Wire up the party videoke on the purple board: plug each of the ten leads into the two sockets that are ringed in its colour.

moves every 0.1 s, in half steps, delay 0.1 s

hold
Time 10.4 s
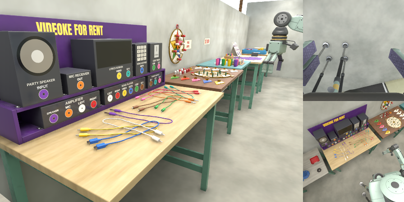C518 R653542508500600500579500562120e716511451

Re502510506
Re501526516
hold
hold
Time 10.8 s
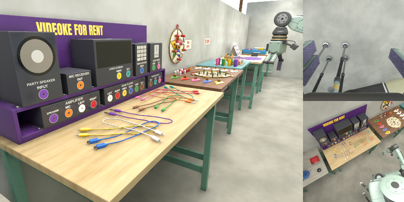C518 R652542508500600500579500562120e717514453

hold
hold
hold
B502499501
B508498505
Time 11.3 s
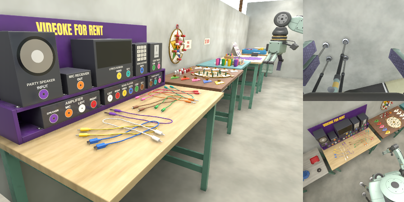C518 R652542508500600500578500562120e716514454

B518495511
B529493517
B538490522
B547488527
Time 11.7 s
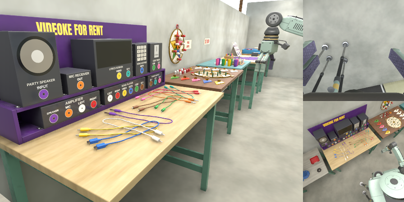C518 R643542515500600500576500565120e711514460

B553486531
B559485534
B564484537
B565484538
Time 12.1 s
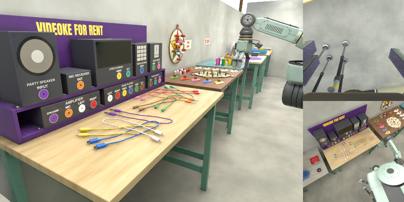C518 R614542534500600500569500573120e685514490

B566484539
B565485538
B562485536
B558486534
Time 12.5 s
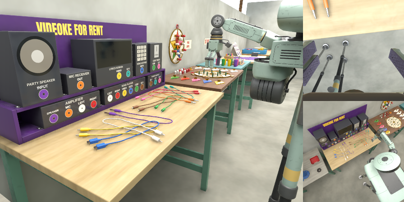C518 R581542551500600500560500580120e657514515

B553487531
B545489526
B538490522
B529492517
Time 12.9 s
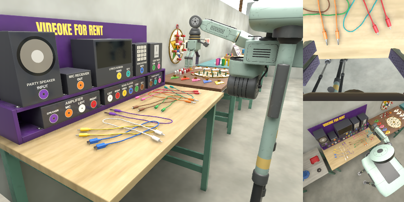C518 R559542560500600500554500584120e640514528

B519495512
B509498506
hold
hold
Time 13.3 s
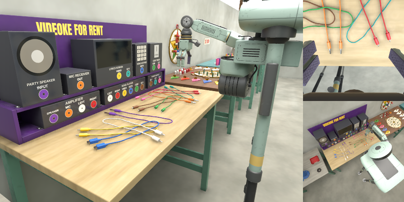C518 R550542562500600500551500586120e629514535

hold
hold
hold
R503506485500480502460e509502496
R504512472500458502460e521496485
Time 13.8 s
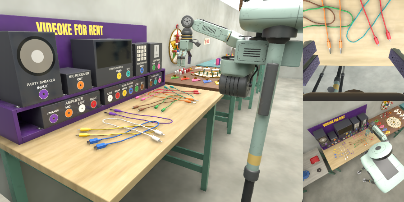C518 R550542562500600500551500586120e630514534

R505518468501436504460e522508489
R504522470501420504460e523510491
R503524475501412504460e523510491
R503524477499410504460e519510492
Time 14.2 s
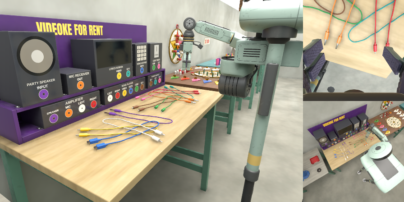C518 R551546556497600500501500600095e635515532

R503524479497410505460e516520497
R504524481497410505460e512518499
R504524483497410505460e511508495
R502524483497410503468e508506498
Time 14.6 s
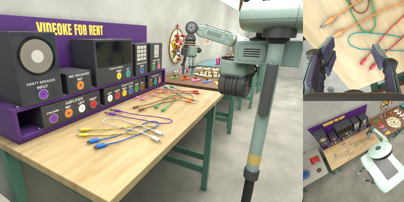C518 R552552551495600496439500579058e638518531

R502526481497408503500e502504500
R502526481495408503500e497514507
R504526483494410501500e497508505
R502530483496408501500e495498503
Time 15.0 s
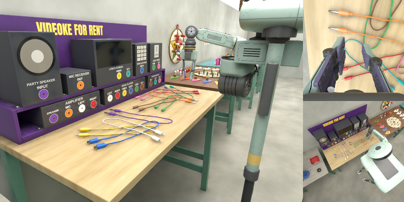C518 R553557547498599490403500523030e638520531

R502532483496410499500e493500506
R504532483496408499500e491500506
R505536485496412499500e493502506
R503536485496422499500e491500506
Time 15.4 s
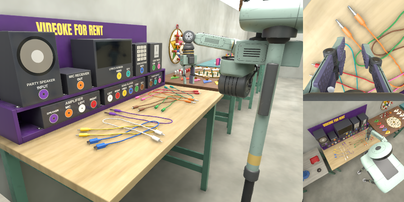C518 R553563544505599488406500465030e637520532

R502538483498440498500e494492501
R503534485500462498500e500496500
R502520491500482500500e502504500
R502508498
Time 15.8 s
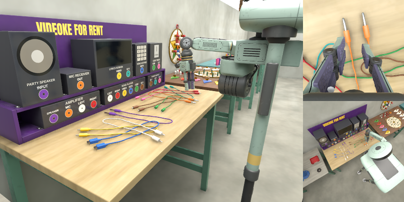C518 R554571541511599489431500428030e636520533

hold
hold
R507516503500492500494
R513534505500482500500
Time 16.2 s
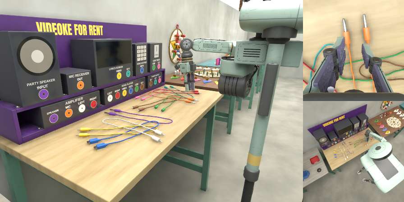C518 R554572540511599490433500426030e636520533

R518542506500480498500
R516542507500484498500e512520499
R511536504500490500500
R504528501
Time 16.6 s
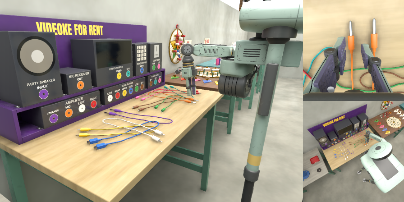C518 R558581542513599491444500417024e639527533

R500516500
hold
hold
hold
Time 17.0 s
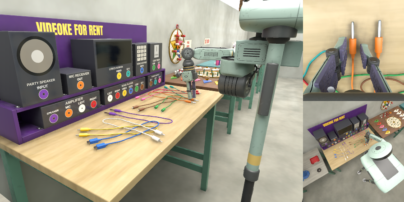C518 R558584542513599491444500417024e639528533

R500502500
R500506500
R500510500
R500510500
R500510500
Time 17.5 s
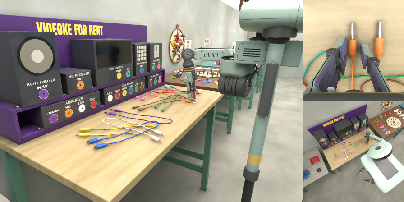C518 R558586542513599491444500417024e639529533

R500510500
R500508500
R500500500
hold
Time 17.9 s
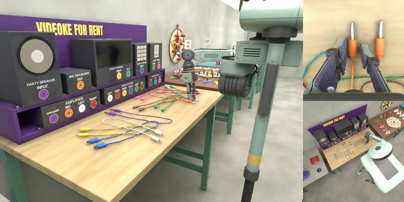C518 R558586542513599491444500417024e639529534

hold
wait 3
R493500506
R486500509
R486502509
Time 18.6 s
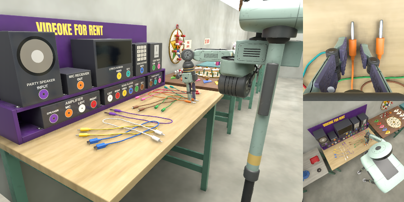C518 R557586542513599491444500417024e639530534

R489502507
R495502505
hold
hold
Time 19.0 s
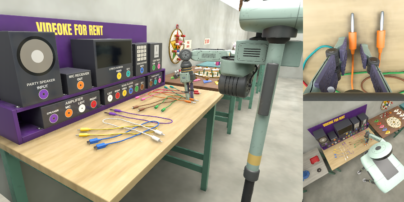C518 R555586544513599491444500417024e636530536

hold
R500502500500500500476
hold
hold
hold
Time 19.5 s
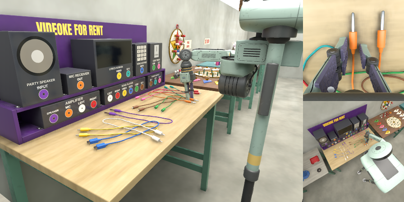C518 R555586544513599491444500417019e636530536

hold
hold
hold
hold
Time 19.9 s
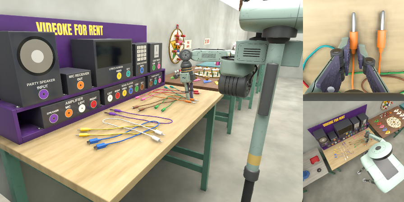C518 R555587544513599491444500417013e636530536

R494486493
R484456483e484474503
R466438467500506500500e471456507
R448440450500514500500e456452512
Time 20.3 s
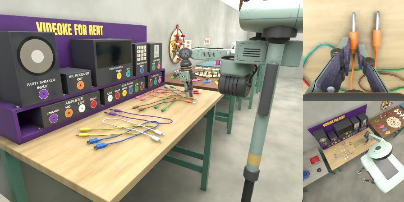C518 R553580541513599491444500417013e633525536

R437452438500526500500e446454514
R432462433498538500500e443454513
R431470431498548500500e443452509
R431476431498552500500e441472513
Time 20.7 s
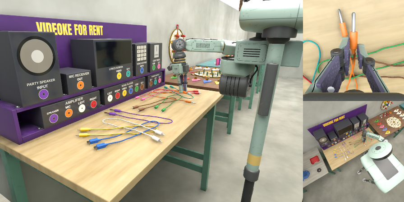C518 R539571528511599489427501432013e621514539

R429480432498556502500e439494520
R429484432500558502500e434508525
R432486433500560500500e431510524
R431488431498562500500e428506518
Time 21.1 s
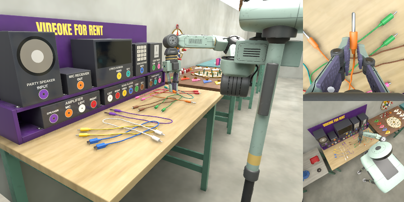C518 R524566513506599486406501467013e607514543

R430490434498564502500e426512517
R432492433500564502500e420518516
R432494433500564500500e419514512
R431494431498566500500e416502502
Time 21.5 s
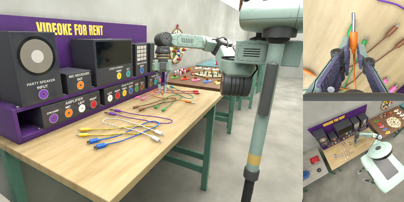C518 R510564499498599485401500513013e589516546

R432496435500566502500e417498496
R432496435500566502500e412502493
R432498435500566500500e409500486
R433500437498566500500e407502480
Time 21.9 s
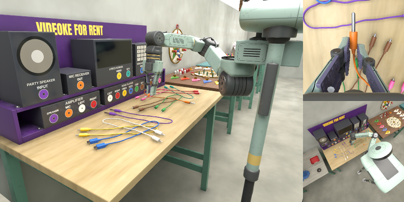C518 R497564486492599487415500552013e575515545

R432500435498566502500e406504474
R432500435500564502500e405504468
R432502435500564502500e401510461
R433504437500564500500e408502453
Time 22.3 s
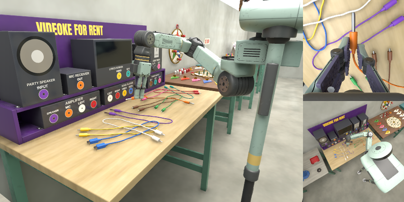C518 R482564472487599492448500586013e554516540

R430504436498564500500e406506445
R428506434500562502500e412498438
R428508434500560502500e421488430
R428508434500560502500e422498425
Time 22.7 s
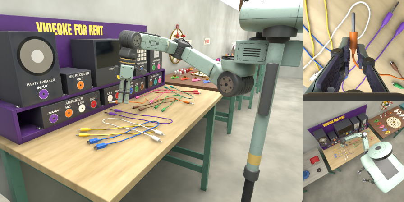C518 R468565459486599499492500600013e534516528

R429510438500556502500e424516425
R426516437500554500500
R422522437500548502500
R421524442500538502500
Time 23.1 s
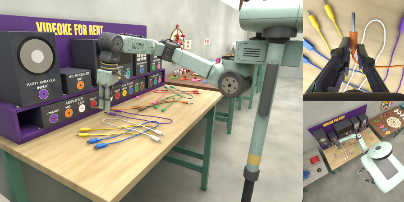C518 R450568443487599506537499593013e514518506

R426530455498526502500
R439534477e473518453
R458528495
hold
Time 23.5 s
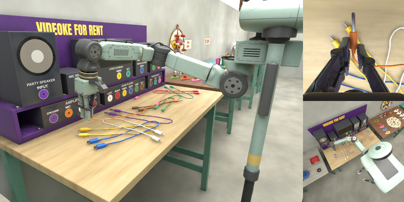C518 R437573435488599508551499586013e507521494

R497502503
hold
hold
R487500515500502500500
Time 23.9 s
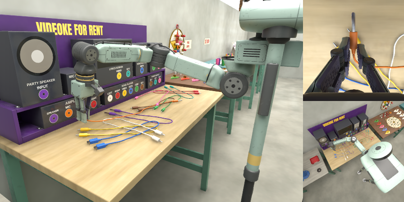C518 R435575435487599508551500586013e507522494

R476500530500504498500
R473500537
R478498530
R487498517
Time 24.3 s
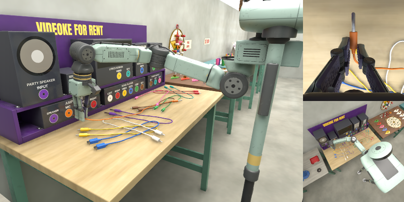C518 R430575441488599507553500585013e506524494

R495500507
hold
hold
R493498504
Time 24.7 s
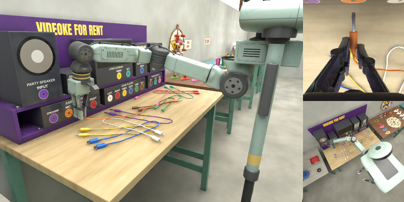C518 R429575442488599508552500585013e506524494

R486498509
R484500510
R487500507500500502500
R489500505
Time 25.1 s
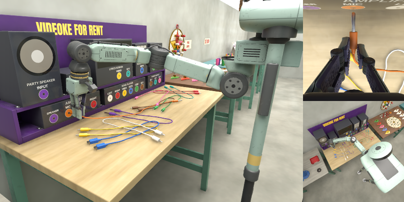C518 R426575444488599508552500585013e506524493

R491500506
R493500506
R495500503
hold
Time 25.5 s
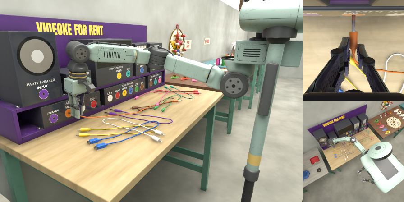C518 R425575445487599508552500585013e506525492

hold
hold
R491500506500500502500e499492496
R480500513503500503500
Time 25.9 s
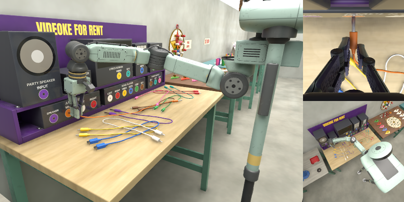C518 R424575445487599508552500585013e505525492

R471500517503500503500
R466500522503500505500
R468500522
R468498522502502510500
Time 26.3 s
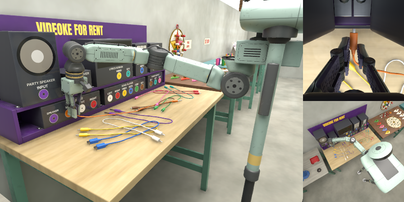C518 R421575447487599509552499585014e505525489

hold
hold
hold
hold
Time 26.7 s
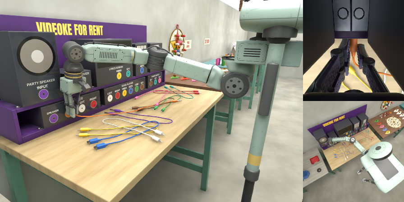C518 R419575448486599509552500585013e504525489

R493498506501502504500
R500498502500502502500
R500498502500502500500
R500498502
hold
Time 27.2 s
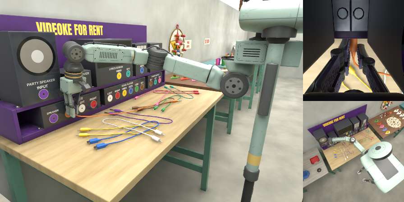C518 R419575448486599509552500585013e504525490

hold
R500498502500502500510
R500498502500502500505
hold
hold
